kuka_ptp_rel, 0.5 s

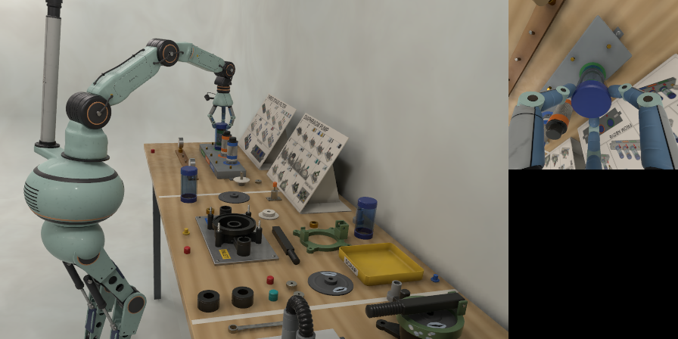R joints -3 46 56 0 71 19, 637 36 149, -1 0 -100, 96 -27 -1, 51, tips 0 -37 146, 28 17 146, -26 17 146. Torso joints 289. Base. Camera -825 -1632 641, 68 67 -30, 71 -70 5

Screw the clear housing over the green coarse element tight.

PTP_REL {A1 0.03, A2 0.26, A3 -0.23, A4 0.01, A5 0.14, A6 56.79}
GRIP(35.7)
SET_thumb({thumb_x 0.0, thumb_y 2.4, thumb_z -0.1})
SET_index({index_x -1.4, index_y -1.1, index_z -0.7})
SET_middle({middle_x 2.4, middle_y -1.9, middle_z -1.3})
